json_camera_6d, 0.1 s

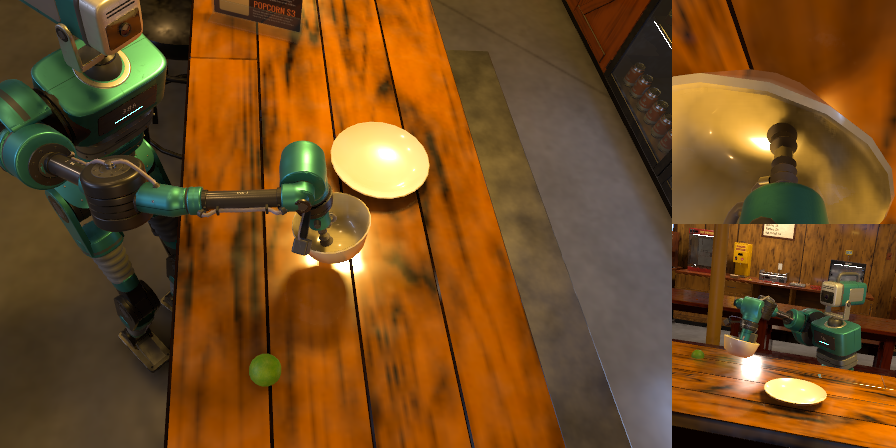R -18 31 1028, 18 63 75, -98 16 10, 0. Camera 2007, 12 -56 -82
{"arm": {"position": [-0.018, 0.031, 1.028], "rotation": [0.056, 0.758, -0.650, -0.982, 0.160, 0.101], "gripper": 0.000}}

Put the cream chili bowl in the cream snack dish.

{"arm": {"position": [-0.001, -0.009, 1.053], "rotation": [0.138, 0.747, -0.650, -0.959, 0.265, 0.102], "gripper": 0.000}}
